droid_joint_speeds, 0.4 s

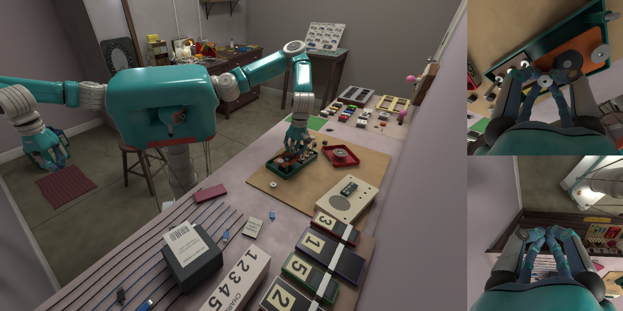R joints 105 90 -84 124 113 -88 -33, 368 -318 177, 0 1 -100, 3 100 1, 5, tips 0 -9 124, 9 0 124, 0 9 123, -9 0 123. L joints 62 116 -71 121 -76 70 -25, 317 503 67, 0 0 -100, 70 -71 0, 18, tips 0 16 122, 16 0 122, 0 -15 123, -15 0 123. Torso joints 338. Base. Camera 984 138 598, -79 13 -60, 18 98 -2

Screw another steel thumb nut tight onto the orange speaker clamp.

[0.00, 0.00, 0.00, 0.00, 0.00, 0.00, 0.00, 0.97, 0.000, 0.000, 0.000, 0.000, 0.000, 0.000, 0.000, 0.000, 0.000, 0.000, 0.000, 0.000, -0.06, -0.03, 0.02, -0.01, -0.02, -0.02, -1.54, 0.98, 0.000, 0.000, 0.000, 0.000, 0.000, 0.000, 0.000, 0.000, 0.000, 0.000, 0.000, 0.000, 0.000, 0.000, 0.000, 0.000]
